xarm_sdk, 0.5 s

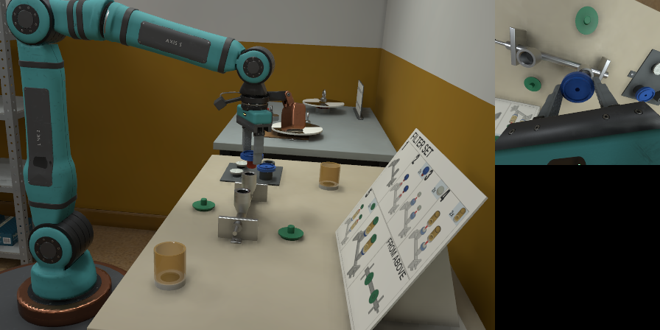R 512 -281 928, 0 1 -100, 0 100 1, 56. Camera 24 -1354 1273, 39 87 -30, 92 -39 4
arm.set_servo_cartesian([512.2, -280.8, 928.0, 179.6, 0.1, 179.9])
arm.set_gripper_position(435)

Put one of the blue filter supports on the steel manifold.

arm.set_servo_cartesian([452.2, -371.8, 923.8, 180.1, -0.1, 179.9])
arm.set_gripper_position(374)
